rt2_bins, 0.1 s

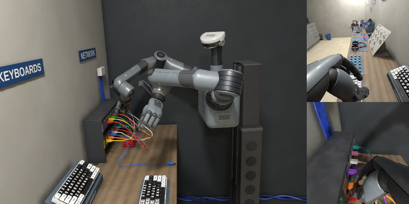R 614 -150 206, 54 -8 -84, -35 -93 -13, 0, tips 19 37 123, 25 62 125, 6 44 75, -13 40 67. L 449 358 290, 54 11 -84, 19 -98 0, 9, tips 25 -29 124, 25 -65 124, 6 -43 75, -13 -40 67. Base. Camera 400 1439 674, 0 -97 -25, -100 2 -5

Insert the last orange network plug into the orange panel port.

0 128 128 128 128 128 128 255 128 128 128 128 128 128 128 128 128 128 128 128 128 128 128 128 128 128 231 128 128 128 128 128 128 128 128 128 128 128 128 128 128 128
